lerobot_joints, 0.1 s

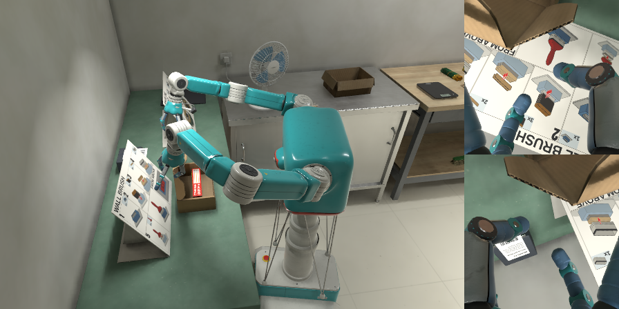R joints 104 23 -50 36 83 -94 -8, 637 -73 256, 21 27 -94, 69 64 34, 36, tips 0 -25 123, 96 0 109, 0 24 123, -92 0 112. L joints 113 63 -88 85 109 -78 30, 563 232 259, 31 -14 -94, -91 24 -33, 35, tips 0 24 123, 96 0 109, 0 -25 123, -96 0 108. Torso joints 390. Base. Camera 220 1138 1045, 9 -79 -60, -99 -10 -2
{"right_j1.pos": 103.5, "right_j2.pos": 23.1, "right_j3.pos": -49.7, "right_j4.pos": 36.1, "right_j5.pos": 83.3, "right_j6.pos": -94.4, "right_j7.pos": -7.8, "right_grip.pos": 29, "right_thumb_x.pos": 0.0, "right_thumb_y.pos": -25.0, "right_thumb_z.pos": 123.0, "right_index_x.pos": 95.9, "right_index_y.pos": 0.0, "right_index_z.pos": 108.8, "right_middle_x.pos": 0.0, "right_middle_y.pos": 24.4, "right_middle_z.pos": 123.3, "right_ring_x.pos": -91.9, "right_ring_y.pos": 0.0, "right_ring_z.pos": 112.3, "left_j1.pos": 113.4, "left_j2.pos": 63.3, "left_j3.pos": -87.7, "left_j4.pos": 84.6, "left_j5.pos": 109.1, "left_j6.pos": -78.1, "left_j7.pos": 29.5, "left_grip.pos": 28, "left_thumb_x.pos": 0.0, "left_thumb_y.pos": 24.3, "left_thumb_z.pos": 122.9, "left_index_x.pos": 95.9, "left_index_y.pos": 0.0, "left_index_z.pos": 108.8, "left_middle_x.pos": 0.0, "left_middle_y.pos": -24.5, "left_middle_z.pos": 123.2, "left_ring_x.pos": -96.0, "left_ring_y.pos": 0.0, "left_ring_z.pos": 108.5, "t1.pos": 390.2, "forward.pos": 0.0, "left.pos": 0.0, "turn_left.pos": 0.0}

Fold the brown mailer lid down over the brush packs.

{"right_j1.pos": 104.4, "right_j2.pos": 21.4, "right_j3.pos": -50.0, "right_j4.pos": 32.1, "right_j5.pos": 82.8, "right_j6.pos": -93.4, "right_j7.pos": -9.8, "right_grip.pos": 29, "right_thumb_x.pos": 0.0, "right_thumb_y.pos": -24.9, "right_thumb_z.pos": 122.7, "right_index_x.pos": 96.4, "right_index_y.pos": 0.0, "right_index_z.pos": 108.3, "right_middle_x.pos": 0.0, "right_middle_y.pos": 23.8, "right_middle_z.pos": 123.1, "right_ring_x.pos": -96.2, "right_ring_y.pos": 0.0, "right_ring_z.pos": 108.0, "left_j1.pos": 113.0, "left_j2.pos": 62.4, "left_j3.pos": -87.6, "left_j4.pos": 82.9, "left_j5.pos": 108.7, "left_j6.pos": -77.9, "left_j7.pos": 28.8, "left_grip.pos": 28, "left_thumb_x.pos": 0.0, "left_thumb_y.pos": 24.4, "left_thumb_z.pos": 122.9, "left_index_x.pos": 96.6, "left_index_y.pos": 0.0, "left_index_z.pos": 108.9, "left_middle_x.pos": 0.0, "left_middle_y.pos": -24.8, "left_middle_z.pos": 123.3, "left_ring_x.pos": -96.3, "left_ring_y.pos": 0.0, "left_ring_z.pos": 108.2, "t1.pos": 390.2, "forward.pos": 0.0, "left.pos": 0.0, "turn_left.pos": 0.0}
